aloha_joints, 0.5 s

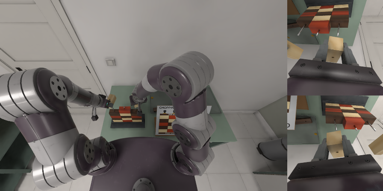R joints -40 26 -8 132 -27 12 50, 375 44 366, 31 13 -94, -28 96 4, 40. L joints 19 -10 38 125 65 16 -95, 364 235 362, 39 -14 -91, 25 97 -4, 40. Torso joints 910. Base. Head 0 54. Camera 15 1 956, 58 0 -81, 0 -100 0
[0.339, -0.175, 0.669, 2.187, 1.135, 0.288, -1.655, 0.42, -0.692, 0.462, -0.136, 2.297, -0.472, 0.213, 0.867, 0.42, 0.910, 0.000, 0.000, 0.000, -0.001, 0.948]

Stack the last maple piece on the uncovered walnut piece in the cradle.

[0.387, -0.157, 0.604, 2.212, 1.069, 0.317, -1.630, 0.31, -0.714, 0.449, -0.140, 2.277, -0.436, 0.247, 0.851, 0.31, 0.903, 0.000, 0.000, 0.000, 0.001, 0.949]
